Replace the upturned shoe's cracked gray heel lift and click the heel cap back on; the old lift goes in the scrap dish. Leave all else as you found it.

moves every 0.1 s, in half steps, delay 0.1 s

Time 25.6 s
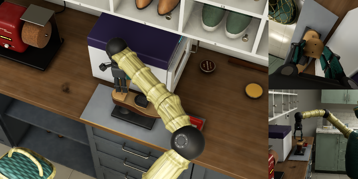C555 R477892528507600498528500596057e534833426

R513526470500526500500
R506516484500516500500
hold
R498500501
hold
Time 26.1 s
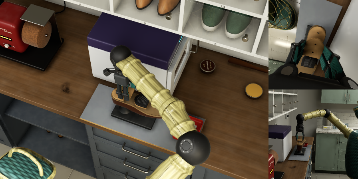C555 R479896524506600497540500592057e537833423

R496500502
R478500509
R458500520
R462502518
R480504509
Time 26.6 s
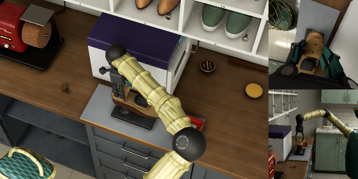C555 R472896527507600497540500592057e533832427

R496504502
R499506498
R497508499
R498508501
hold
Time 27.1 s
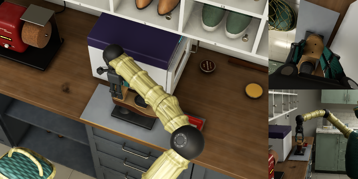C555 R472898528506600497540500592057e533833428

hold
hold
R500508500
R500516500
R500518500
R500516500
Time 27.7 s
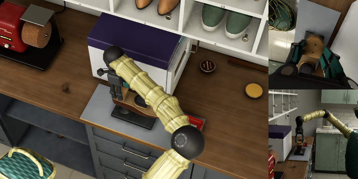C555 R472901528506600497540500592057e533834429

hold
hold
hold
R500502500500500500514
hold
hold
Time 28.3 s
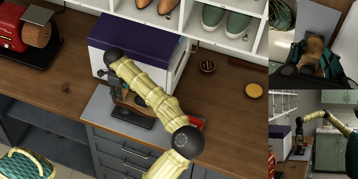C555 R472902527506600497540500592072e533834429

hold
R498488501502500506500
R498470501507500517500
R500458500511500526500
R501456497513500531500
